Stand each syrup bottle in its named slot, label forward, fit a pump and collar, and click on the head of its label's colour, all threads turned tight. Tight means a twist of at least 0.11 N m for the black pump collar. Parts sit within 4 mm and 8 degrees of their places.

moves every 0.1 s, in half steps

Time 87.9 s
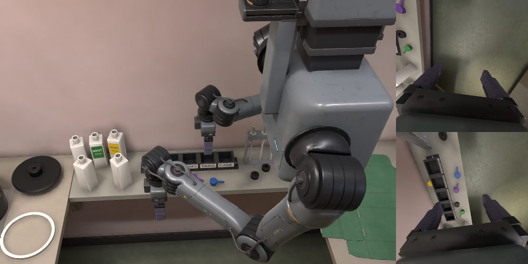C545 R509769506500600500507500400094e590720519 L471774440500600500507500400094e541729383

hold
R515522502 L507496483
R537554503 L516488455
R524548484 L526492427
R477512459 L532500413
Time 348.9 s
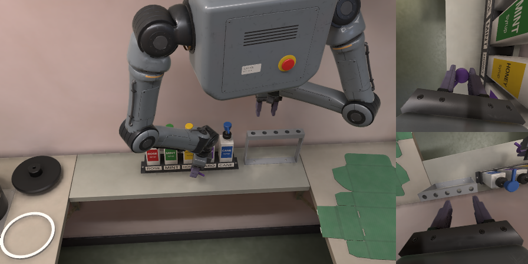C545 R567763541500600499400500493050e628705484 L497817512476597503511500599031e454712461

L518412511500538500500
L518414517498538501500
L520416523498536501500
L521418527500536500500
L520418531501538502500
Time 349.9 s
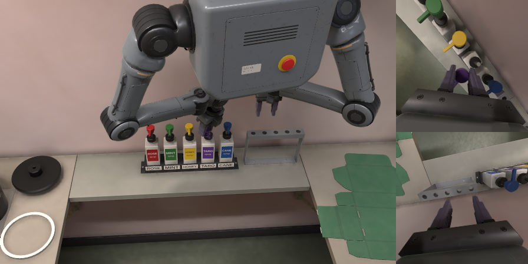C545 R567763541500600500400500493050e628705484 L508772529483597518573500568031e442708469

L517496562500534500500
L508526548500528500500
L502524527
L500508508502504499500
hold
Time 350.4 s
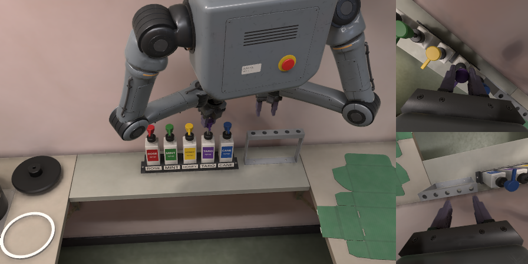C545 R567763541500600500400500493050e628705484 L511774539487597521585500552031e447710472

hold
L500512500499502498500
L500522500
L500522500
L501518502
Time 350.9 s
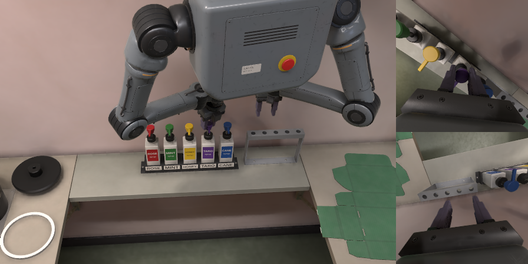C545 R567763541500600500400500493050e628705484 L510778539488597521586499551031e447710472

L499520498
L496522493
L495530489498500501500
L495532489
L495534489
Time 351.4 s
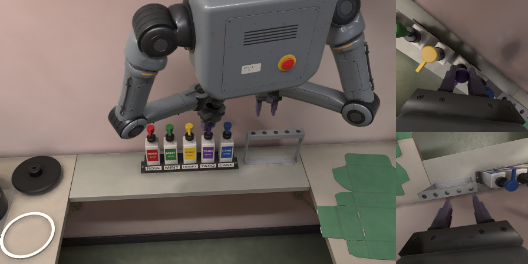C545 R567763541500600500400500493050e627705484 L510779539488597521586499551031e447709473

hold
hold
L496518495
L499504498
L500494500
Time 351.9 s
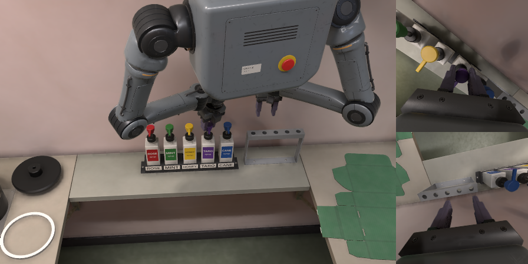C545 R567763541500600500400500493050e628705484 L510779539488597521586500551031e447710473

L500488500
L501488502
hold
hold
hold
L500506500
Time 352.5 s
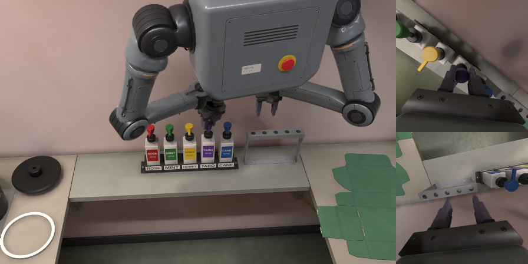C545 R567763541500600500400500493050e628705484 L510777539488597520586500551031e448710472

L500514500500500500515
hold
hold
L499502498
hold
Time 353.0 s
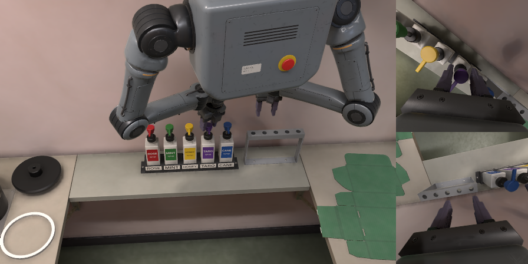C545 R567763541500600500400500493050e628705484 L510779539488597520586500551046e447710473

hold
L502494499
L506462492
L509432481500500500514
L508430458
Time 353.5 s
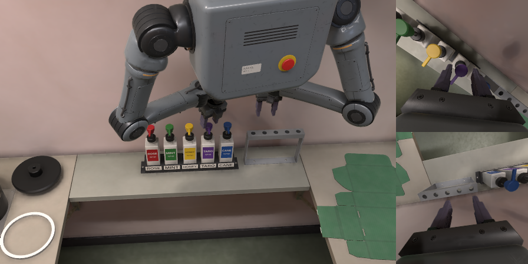C545 R567763541500600500400500493050e628705484 L512771537488597521586500551046e447710470

L504442438e468490485
L503442434
L503440443
L505454456
L503476468
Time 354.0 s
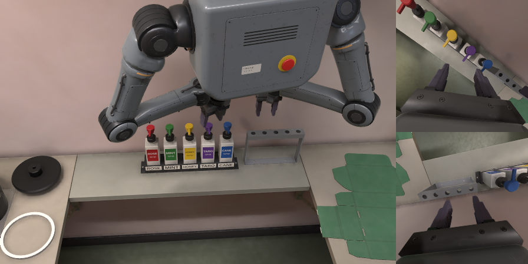C545 R567763541500600500400500493050e628705484 L513756522488597521586500551060e440707467

L501490483
hold
hold
hold
hold
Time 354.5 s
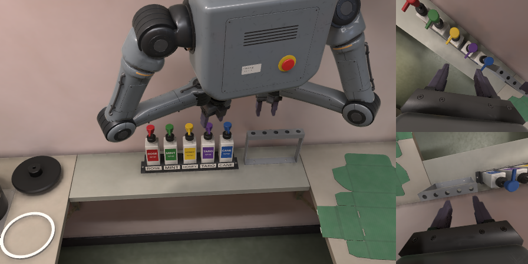C545 R567763541500600500400500493050e628705484 L513754520488597520586500551060e439707467

hold
hold
hold
hold
hold
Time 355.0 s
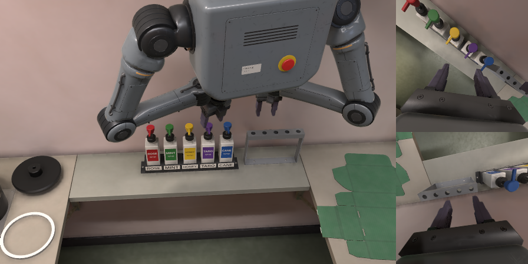C545 R567763541500600500400500493050e628705484 L513754520488597520586500551060e439707467

done
